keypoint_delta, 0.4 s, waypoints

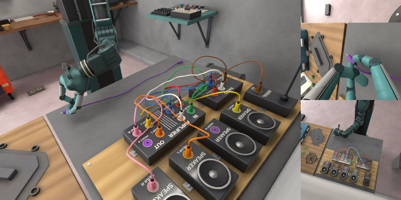R -328 381 470, -51 83 -23, 80 56 23, 21, tips 0 29 105, 12 7 151, -12 7 152. Base. Camera 436, -5 61 79, 100 8 0

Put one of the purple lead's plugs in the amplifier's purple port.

R514403456581540487566509478t500500500i487492492m513492492 B500500500
